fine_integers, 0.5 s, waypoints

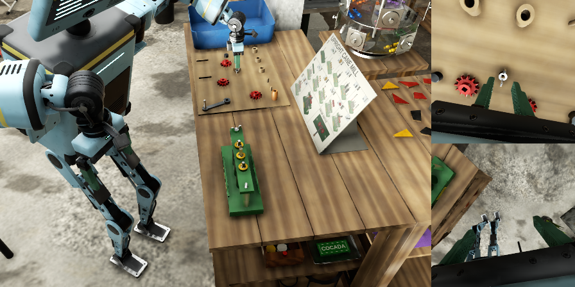R 408 -303 390, 0 0 -100, 0 -100 0, 110. L 266 671 61, 0 0 -100, 54 -84 0, 33. Base. Camera 901 -670 1012, -35 61 -71, 88 47 -4
40753,-30286,38958,-31410,4,-6,11000,26603,67114,6070,-30108,-8872,-38,3349,0,0,0

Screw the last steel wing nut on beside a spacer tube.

40752,-30298,38950,-31412,4,-2,11000,26725,67262,2242,-30146,-8439,-84,3349,12,-1,1
